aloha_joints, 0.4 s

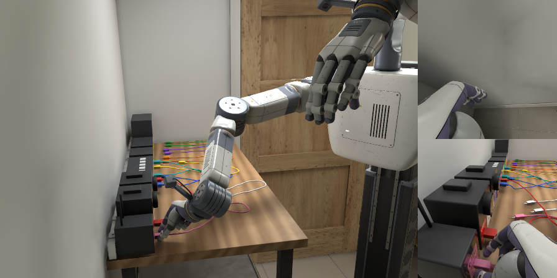R joints 85 13 -115 56 -117 101 5, 682 -264 39, 50 -35 -79, -58 -81 0, 11, tips 15 28 124, 15 64 125, 6 44 65, -10 41 58, -22 41 54. L joints 111 35 -72 85 76 -98 47, 602 170 432, 0 0 -100, -100 0 0, 96, tips 15 12 123, 21 -106 124, 4 -106 125, -13 -107 122, -28 -104 102. Torso joints 696. Base. Camera 1104 463 551, -61 -74 -29, -77 64 -2
[1.944, 0.612, -1.250, 1.487, 1.334, -1.709, 0.823, 1.00, 0.015, 0.012, 0.123, 0.021, -0.106, 0.124, 0.004, -0.106, 0.125, -0.013, -0.107, 0.122, -0.028, -0.104, 0.102, 1.489, 0.229, -2.001, 0.985, -2.048, 1.754, 0.093, 0.11, 0.015, 0.028, 0.124, 0.015, 0.064, 0.125, 0.006, 0.044, 0.065, -0.010, 0.041, 0.058, -0.022, 0.041, 0.054, 0.696, 0.000, 0.000, 0.000]

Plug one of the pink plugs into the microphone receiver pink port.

[1.944, 0.613, -1.249, 1.488, 1.334, -1.709, 0.823, 1.00, 0.015, 0.012, 0.123, 0.021, -0.106, 0.124, 0.004, -0.106, 0.125, -0.013, -0.107, 0.122, -0.028, -0.104, 0.102, 1.488, 0.227, -2.001, 0.985, -2.048, 1.755, 0.095, 0.09, 0.015, 0.029, 0.124, 0.015, 0.064, 0.125, 0.007, 0.043, 0.071, -0.010, 0.040, 0.063, -0.021, 0.039, 0.058, 0.696, 0.000, 0.000, 0.000]
